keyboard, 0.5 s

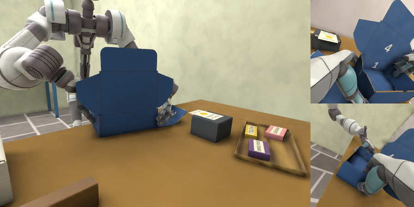R -210 219 632, 15 98 8, 85 -17 50, 6, tips 22 42 152, 24 79 154, 9 57 77. L -27 240 752, -71 53 -46, -53 3 85, 119, tips 19 28 143, 29 -148 140, 6 -146 145. Base. Camera 276, 1 24 97, 100 -4 0

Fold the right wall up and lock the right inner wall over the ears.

R> f6 k2 j4 x6 L> thumb -2 1 -1 middle 1 1 0
